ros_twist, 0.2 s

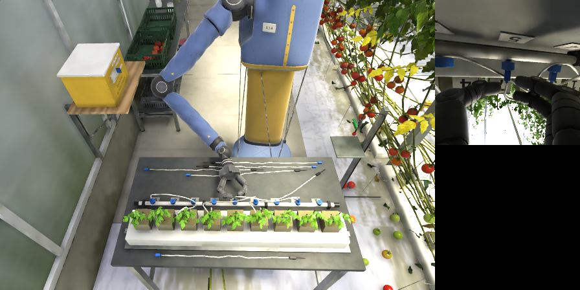R 846 -145 862, 94 31 -12, -32 95 -1, 22, tips 0 -23 158, 15 22 160, -15 22 160. Base. Camera 1507 -84 2056, -63 -13 -77, -15 99 -4

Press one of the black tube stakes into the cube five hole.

twist: {linear: {x: -0.094, y: 0.014, z: 0.034}, angular: {x: 0.08, y: 0.07, z: 0.04}}
gripper: {position: 0.022}
thumb: {thumb_x: 0.000, thumb_y: 0.000, thumb_z: 0.000}
index: {index_x: 0.000, index_y: 0.000, index_z: 0.000}
middle: {middle_x: 0.000, middle_y: 0.000, middle_z: 0.000}
cmd_vel: {linear: {x: 0.000, y: 0.000}, angular: {z: 0.00}}
